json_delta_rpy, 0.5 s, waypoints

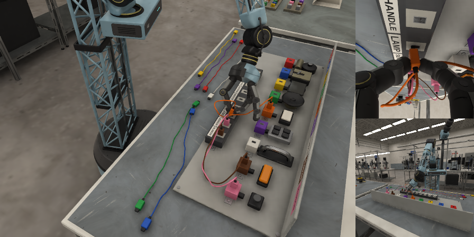R 596 -394 85, -19 -57 -80, 96 -28 -3, 6, tips 0 -16 174, 30 95 176, 0 14 176, -30 95 176. Base. Camera 528 -1200 773, -13 71 -69, 98 18 0

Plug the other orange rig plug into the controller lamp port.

{"arm": {"position": {"x": -1.1, "y": 0.2, "z": -11.7}, "rotation": {"roll": 0.4, "pitch": -0.1, "yaw": 0.0}, "grip": 0.00, "thumb": {"thumb_x": 0.0, "thumb_y": 34.9, "thumb_z": -20.4}, "index": {"index_x": 0.0, "index_y": -0.4, "index_z": 0.0}, "middle": {"middle_x": 0.0, "middle_y": -50.4, "middle_z": -35.5}, "ring": {"ring_x": 0.0, "ring_y": 0.1, "ring_z": -0.1}}}
